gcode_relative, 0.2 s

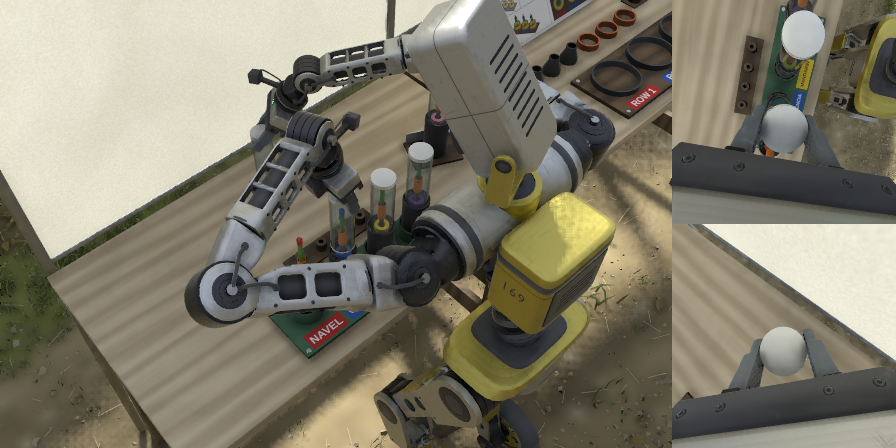R 614 108 134, 37 43 -82, 76 -65 0, 46. L 264 165 276, 0 -30 -96, -100 0 0, 46. Base. Camera -386 707 1261, 49 -39 -78, -65 -76 -3

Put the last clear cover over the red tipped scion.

T1 G91 G1 X0.0 Y0.0 Z0.0 A0.0 B0.0 C0.0 S43.4
T2 G91 G1 X-0.8 Y0.2 Z-16.3 A0.0 B0.0 C0.0 S43.3
